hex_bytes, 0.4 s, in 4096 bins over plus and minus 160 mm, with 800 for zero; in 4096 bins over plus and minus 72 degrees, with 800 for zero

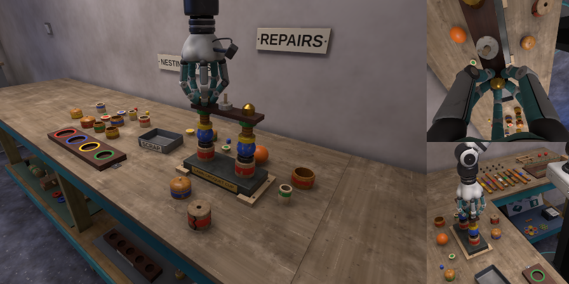R -25 170 587, 0 100 0, -97 0 25, 28, tips 0 -23 147, 22 -7 147, 12 17 147, -13 18 147, -21 -7 147. Base. Camera 387, 0 45 89, 100 1 0

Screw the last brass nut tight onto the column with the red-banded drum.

806800803803808C51F228008467DE7AF8157D07CE7B77D78387B97D785581C7D7800800800
